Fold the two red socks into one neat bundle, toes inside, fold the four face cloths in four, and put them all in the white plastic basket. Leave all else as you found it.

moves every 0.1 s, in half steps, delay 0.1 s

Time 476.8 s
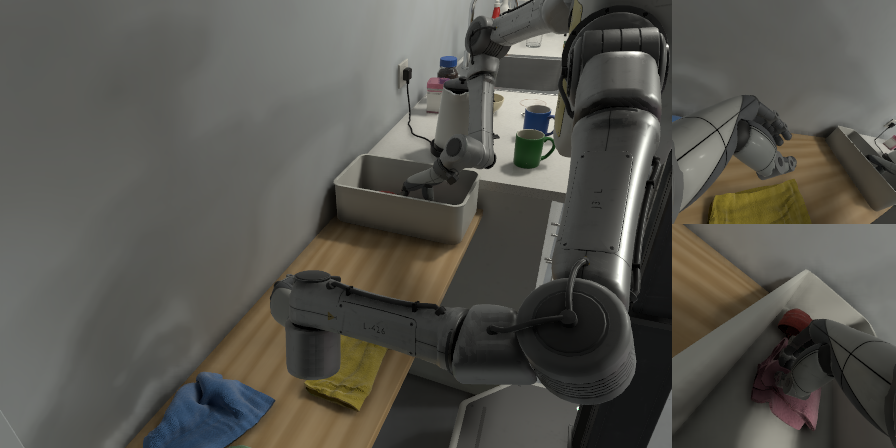C533 R544696564496600498408496538008t517542631i524565634m507568634r488566632e599590616 L482651433542544580589500454026t515471634i525428635m506428635r489428631e555598343

Rt499501500m500498500
Rt499503499i500496499m500497499r500497500
Rt500506498i500495498m500496499
Rt500513496i499491497m500495499
Rt501519493i499488496m499493498r500498499
Rt502523490i498486495m499492497
Rt502524489i498485494m499491496r500497499
Rt502524489i498484494m500491497
Rt502524489m500491497
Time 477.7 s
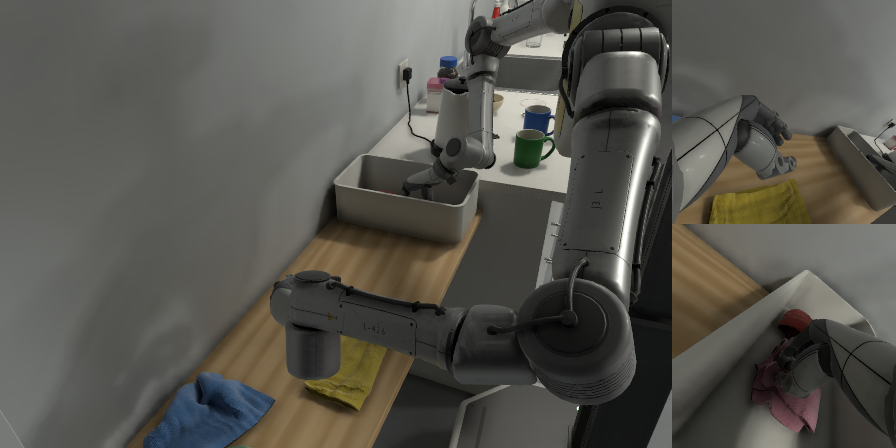C533 R544696564495600498408496538005t517543632i524562634m506565635r488562632e599590616 L482651433542544580589500454026t515471634i525428635m506428635r489428631e555598343

Rt502524489m500490497r500497500
Rt502525488i498483493
Rt502525488m500490496r500497500
R506504501t502525488m500489496r500497499
Rt502525488
Rt502525488
R504504500t502526488i497483493
Rt503526488
Rt503526488r500497500
Rt503526488i497482493
Rt503526488
Rt503526488m499488496
Rt503527487i498482492m499488495r500497499
R505496503t503527487
